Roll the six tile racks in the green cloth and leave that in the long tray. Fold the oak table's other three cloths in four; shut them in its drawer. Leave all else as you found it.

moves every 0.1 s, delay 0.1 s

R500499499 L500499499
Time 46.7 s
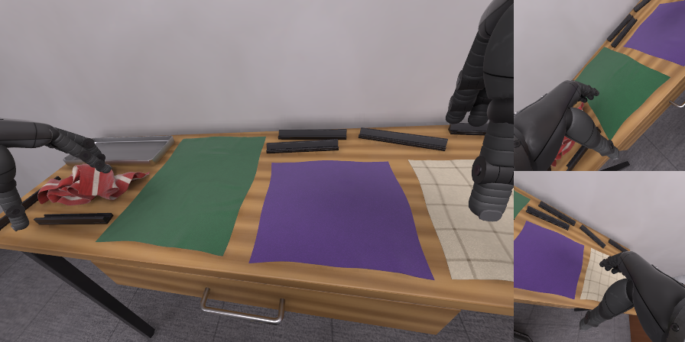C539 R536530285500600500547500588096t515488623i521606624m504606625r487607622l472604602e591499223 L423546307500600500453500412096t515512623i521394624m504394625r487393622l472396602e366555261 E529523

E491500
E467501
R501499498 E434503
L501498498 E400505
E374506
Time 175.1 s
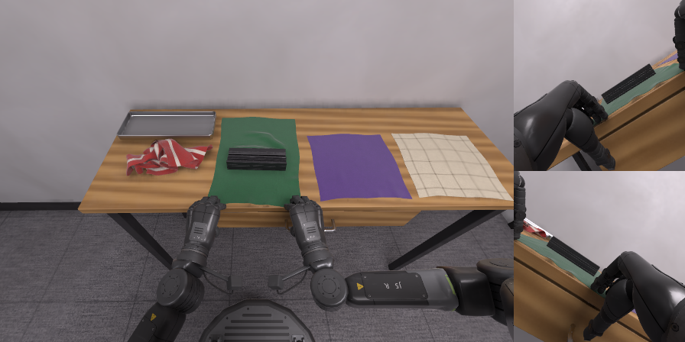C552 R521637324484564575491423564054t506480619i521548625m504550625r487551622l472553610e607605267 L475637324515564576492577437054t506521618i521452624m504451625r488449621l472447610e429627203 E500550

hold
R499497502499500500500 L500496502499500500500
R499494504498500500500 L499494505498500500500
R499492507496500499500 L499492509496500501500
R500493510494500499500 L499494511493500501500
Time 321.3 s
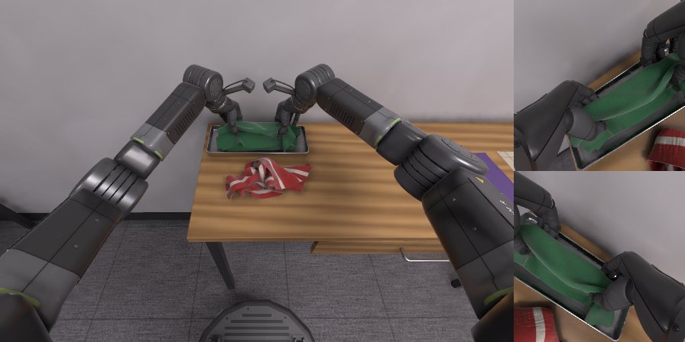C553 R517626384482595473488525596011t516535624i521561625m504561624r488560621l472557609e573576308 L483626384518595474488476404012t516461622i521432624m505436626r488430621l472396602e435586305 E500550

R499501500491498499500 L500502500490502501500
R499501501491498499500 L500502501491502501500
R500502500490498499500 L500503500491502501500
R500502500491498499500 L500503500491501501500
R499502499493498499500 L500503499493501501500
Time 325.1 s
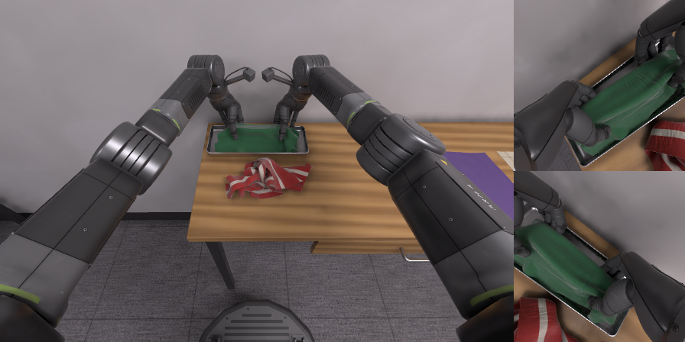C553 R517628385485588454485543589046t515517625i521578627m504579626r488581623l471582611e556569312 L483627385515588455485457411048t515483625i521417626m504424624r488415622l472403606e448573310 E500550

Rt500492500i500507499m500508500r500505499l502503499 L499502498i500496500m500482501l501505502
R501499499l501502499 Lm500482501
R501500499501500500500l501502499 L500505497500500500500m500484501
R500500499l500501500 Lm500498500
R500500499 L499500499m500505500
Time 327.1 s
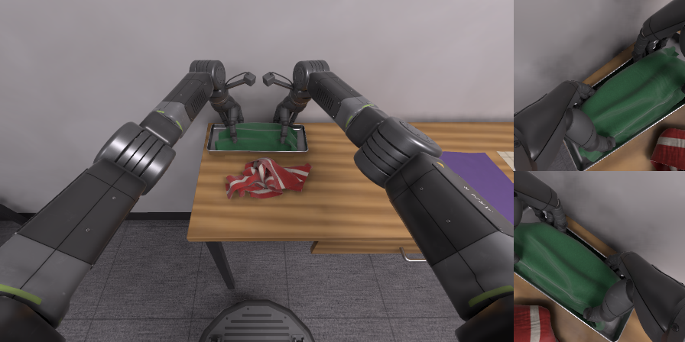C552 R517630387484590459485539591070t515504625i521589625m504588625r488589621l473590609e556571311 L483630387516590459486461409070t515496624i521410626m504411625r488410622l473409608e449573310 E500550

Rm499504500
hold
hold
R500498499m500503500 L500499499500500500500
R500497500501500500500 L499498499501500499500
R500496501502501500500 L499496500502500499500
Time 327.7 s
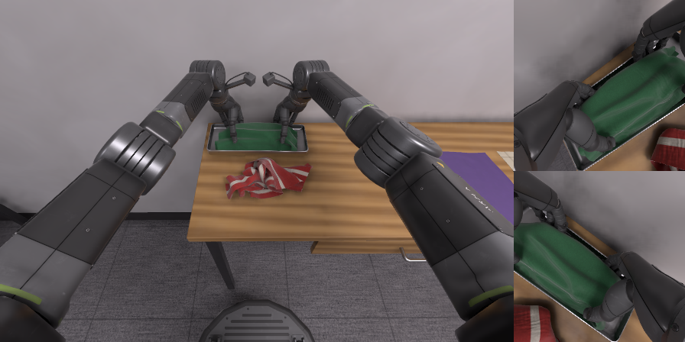C553 R517630387484590459485539591071t515504625i521589625m504590625r488589621l473590609e556571311 L483631387516590459486461409071t515496624i521410626m504410626r488410622l473409608e449573310 E500550

R500494501503501500500 L499494500503499499500
R500492501504501501500m499501500 L500491501504499499500m500500499
R500491501504501501500m500500501 L500491501505499499500m500501500
R500490502505501501500m500498500 L500490502505499499500m500502500
R500490502505501500500 L499490502505499500500
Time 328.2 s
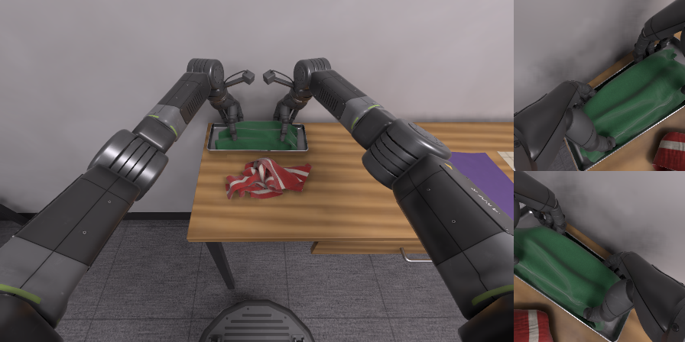C553 R517628388483591463486535593072t515504625i521589625m503592625r488589621l473590609e560571311 L483628388517592464486466407071t515496624i521410626m504409625r488410622l473409608e445577309 E500550

R500489502506501500500 L500489502506499500500
R500489502506502500500 L500489502506499500500
R500488501507502501500 L500488500507499499500
R499488499508502501500 L501488499508499499500
R500488497509502501500 L500488497509498499500
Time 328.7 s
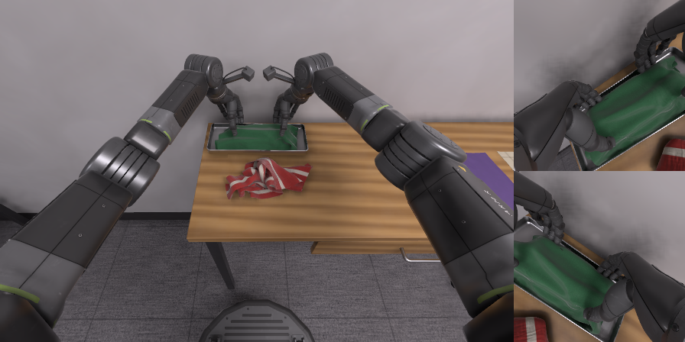C553 R517623390482594473488525596071t515504625i521589625m504590625r488590621l473590609e566572310 L483624390518595473488475404071t515496624i521410626m504410625r488410622l473409608e440580308 E500550

R499488496509502501500 L501488496509498499500
R500488495509502501500 L500488495509498499500
R499487494510502500500 L500488494510498499500
R500486492510502500500e520499495 L499487492510498500500
R501486489509501499500 L498485489509498501500
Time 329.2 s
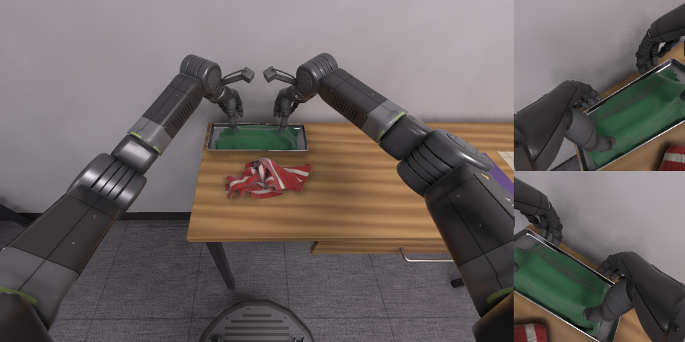C553 R517618389480597490492508599071t515504625i521589625m504590625r488590621l473590609e578574307 L484618389520597491491492401071t515496624i521410626m504410625r488410622l473409608e431588303 E500550

R503485485509501499500 L497485485508498502500
R504484480509501498500 L495484480509498502500
R505483476509502498500 L493484476509499502500e476510488
R506483474509502497500 L491483474509499502500e475508488
R506486477507501497500 L491485477507499502500
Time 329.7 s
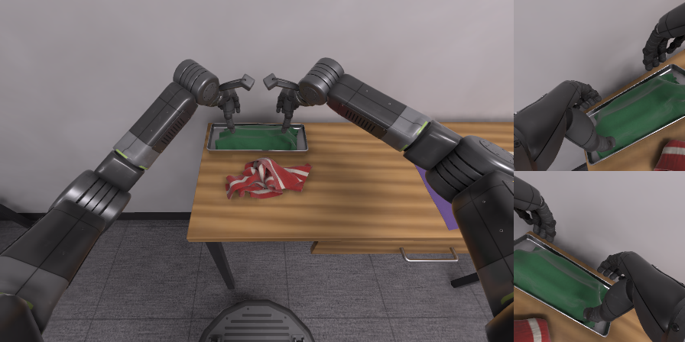C553 R519610382482598506494493600071t515504625i521589625m504590625r488590621l473590609e590574302 L481611382517598506494507400071t515496624i521410626m504410625r488410622l473409608e420593298 E500550

R505489482505501498500 L494489481505499502500
R503494490 L497494489
R501497495 L499497495501500501500
hold
hold
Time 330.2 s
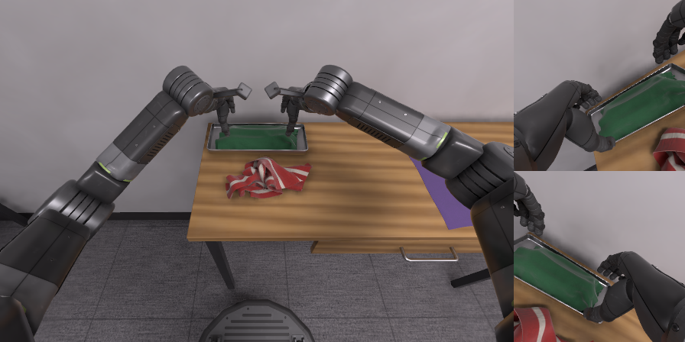C553 R521607376485598512495487599071t515504625i521589625m504590625r488590621l473590609e594574301 L479607376515598513495514401071t515496624i521410626m504410625r488410622l473409608e417594296 E500550

R499499492501499499500i500496500m500497500r500497500l500498500 L498500492t500497500i500502500m500503500r500503500l500502501
R498500484t500506499i500491500m500492500r500491500l500492500 L496500484501501500500t500491500i500507500m500508500r500508500l500508501
R497501473502498499500t500510499i500488500m500488500r500488500l499491500 L493501473502501501500t500488500i500511500m500512500r500512500l500512501
R496501465502498499500t500511500i500495500m500494500r500495500 L490500466502502501500t500499500i500501500m500503500r500504500l500504500
R495501461502498498500t500505500i500496500m500495500r500496500e512503491 L490501462502502501500t500495500i500502500m500501500r500504500l500503499
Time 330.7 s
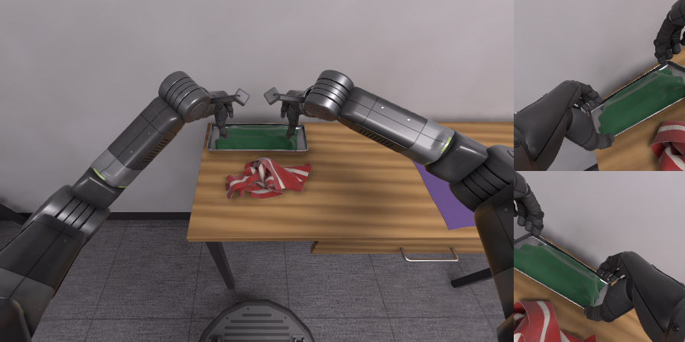C553 R520607370486598514494485599054t515511624i521579625m504580625r488580621l473580610e597576298 L477608369514598514494515401053t515487624i521419626m504420625r488420622l473419610e412597291 E500550

R495501461502498498500t500503500e511502492 L489501462502502501500t500499500i500503500m500502500r500502500l500500499
R495502462502498499500m500499500e510503492 L490502462502502502500t500496500m500505500l500502500
R496502462502498499500t500507500i500495500m500498500 L489502462502502502500t500499500i500501500m500501500
R496502461502498498500t500501500i500499500m500499500 L490501462502502502500t500492499i500503499m500502499
R496502462502498498500t500507500i500497500m500497500 L490501462t500499500i500502500m500501500
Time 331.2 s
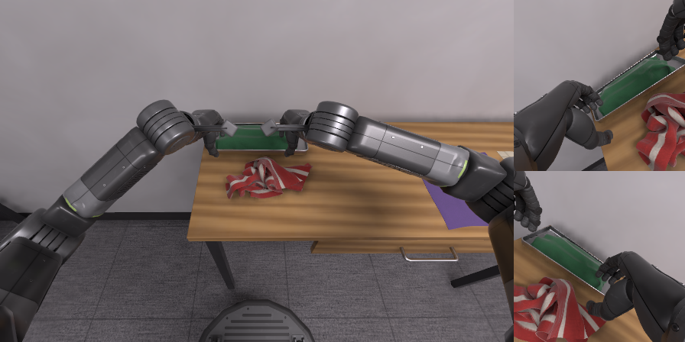C552 R518608354487598517491482598045t515517624i521576625m504578625r488578621l472580609e601577295 L473609354513598517491519402048t515485624i521421626m504422625r488422622l473420609e403600284 E500550

R496501469t500498500i500502500m500500501 L492501469501502501500t500496500i500503500m500502500
R497500477501499499500m500501500 L494501477t500502500i500501500
R499500487m500501500 L497500487
Lt500502500i500499500
L500499499
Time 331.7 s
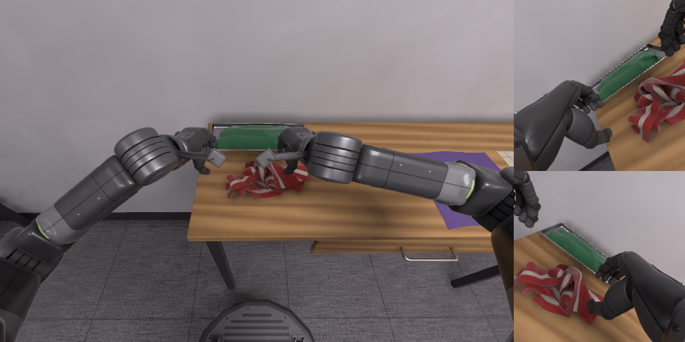C552 R517609341489598519488479597044t515517624i521576625m504577625r488577621l472580609e603580293 L469609341512597519488520403044t515483624i521424625m504423625r488422622l473420609e397602276 E500550

hold
hold
R499500498501500500500t500502500i500499500m500499500r500497500l500497500 L501500499500503501500t500503500i500498500m500497500r500498500l500498500
R499502497502500500500t501508499i500496499m500498499 L501501499500507501500e493494499
R499504496503500500500t500503500i500499500m500499500 L502503500500512502500i500498500
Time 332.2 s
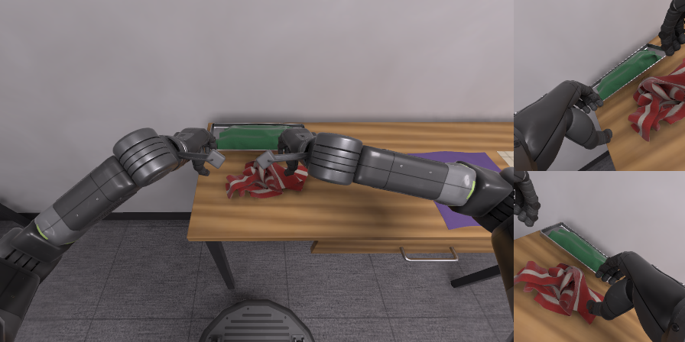C552 R517609340489597520488479597043t515518624i521576625m504576625r488576622l472578609e602580293 L469610340511598518486520403047t515484624i521422625m504422625r488421622l473419609e396601276 E500550

R499504495504501500500t500508499i500496500m500497500 L503505500500516503500
R499505495505501499500t499497501i500500501m500499501 L504505500499519503500
R499506495505501499500 L504505500499520503500
R499506495504501499500 L503505500499519503500
R499506495504501500500e500503498 L504506500499519503500
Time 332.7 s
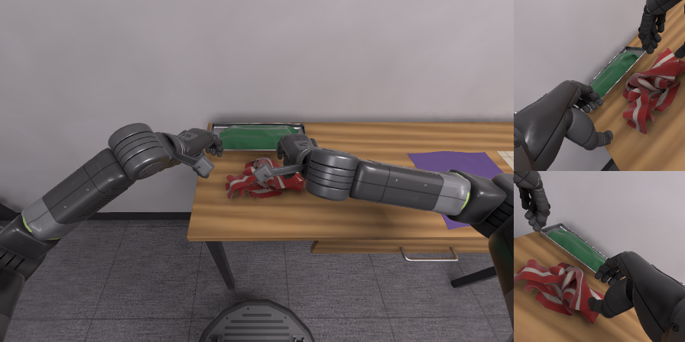C552 R516612339490596526489473596038t515521625i521574626m504574626r488575622l472577609e602583292 L471612341511598514462518409050t515486624i521421625m504421625r488420622l473419609e392598275 E500550

R499506495504501500500 L504506501499520503500
R500506495505501499500 L504505500499520503500
R500506494505501499500 L503505500499520503500
R499505495505500499500 L504505500499520503500
R499505495504500500500 L504506500499520503500
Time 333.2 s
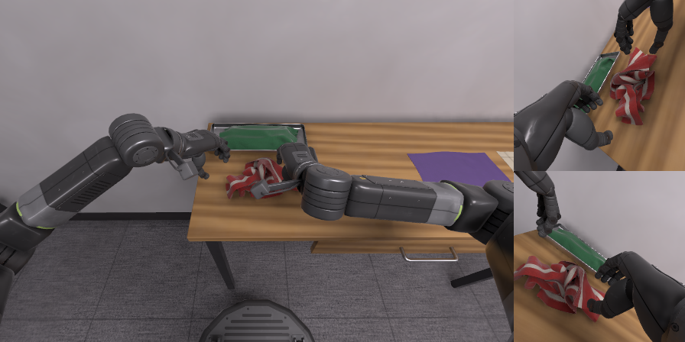C552 R516615337492594534490466593040t514519625i521574626m504574626r488575622l472577609e602586290 L472616341510599509431513429050t515486624i521421625m504421625r488420622l473419609e390593277 E500550

R499506495504501500500 L504505500500521503500
R499506495504501499500 L504505500499521503500
R499506495505501499500 L504505500499520503500
R499506495505501499500 L504505500499520503500
R500506495505501500500 L504505500499520503500
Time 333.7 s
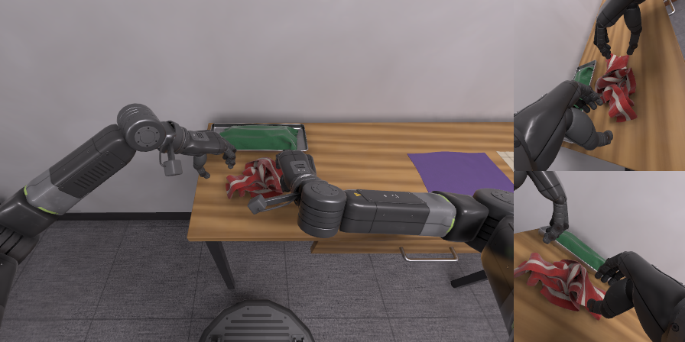C552 R516619335493591540491459591040t514519625i521574626m504574626r488575622l472577609e601590289 L474619341507600504411508456050t515486624i521421625m504421625r488420622l473419609e392591282 E500550

R500506494504501499500 L505506500499520503500
R500505495504501499500 L505506500499519503500
R499505495504501499500 L504506500500519503500
R499506495504501500500 L503505500500518503500
R499505496504501500500 L503504499499515503500
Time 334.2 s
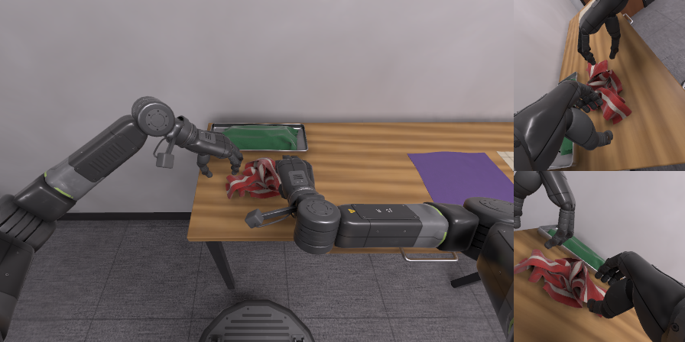C552 R515621334495588546492453588040t514519625i521574626m504574626r488575622l472577609e599593287 L476622342503600501401503484050t515486624i521421625m504421625r488420622l473419609e397590287 E500550

R500503497 L503502499499511502500
R500502497502500500500 L502500499500506501500
R500500498
hold
L500499499
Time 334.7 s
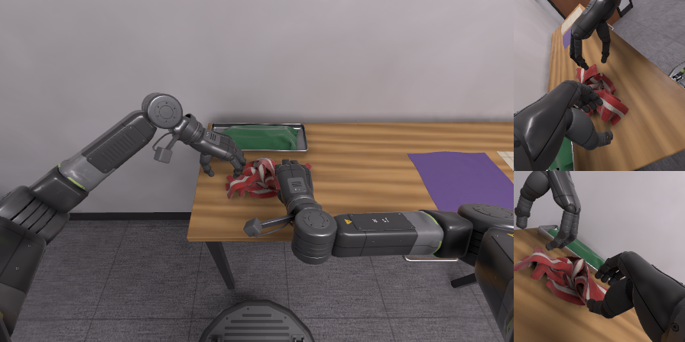C552 R515623333495586550492450586040t514519625i521574626m504574626r488575622l472577609e599595286 L477623341501600500400501500050t515486624i521421625m504421625r488420622l473419609e401590290 E500550

hold
hold
L500498500500497501500
L499497500500493502500
L498496500500488503500
L498496501500485504500
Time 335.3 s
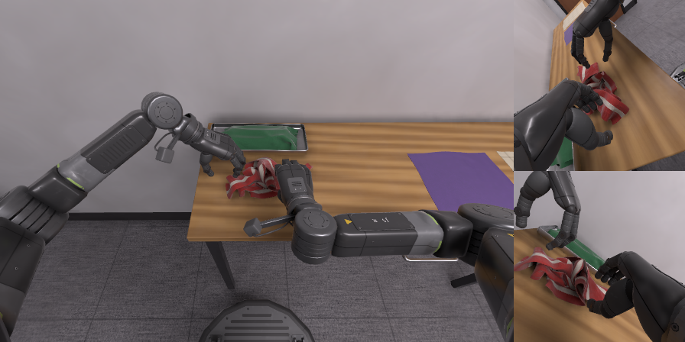C552 R515623333495586550492450586040t514519625i521574626m504574626r488575622l472577609e599595286 L476623342498600500400498492050t515486624i521421625m504421625r488420622l473419609e400589289 E500550

L498496501500484504500
L498495502499483504500
L498496502499483504500
L499496502499484505500
L500497501498484505500e500494504
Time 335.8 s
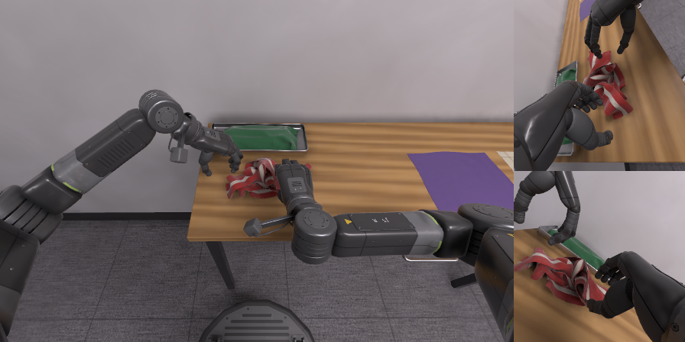C552 R515623333495586550492450586040t514519625i521574626m504574626r488575622l472577609e599595286 L475621343492600498406492468050t515486624i521421625m504421625r488420622l473419609e399588289 E500550

L500497501498484504500
L500498501497485504500
L500498502498485504500
L500498502497485504500
L500498502497485504500
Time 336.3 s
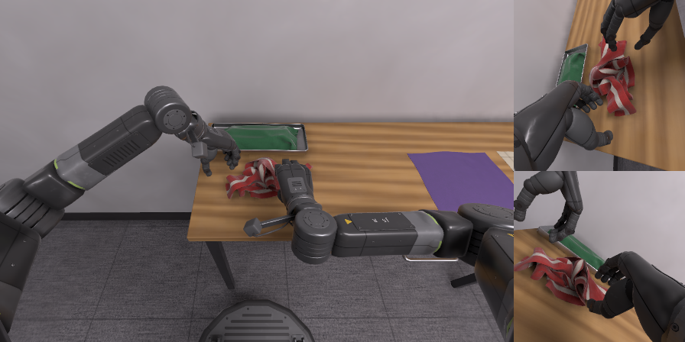C552 R515623333495586550492450586040t514519625i521574626m504574626r488575622l472577609e599595286 L475621344487599491418484445050t515486624i521421625m504421625r488420622l473419609e400586291 E500550

L500498502497486504500
L501499501497486504500
L500499501497486504500
L500499502497486504500
L501500502496485504500
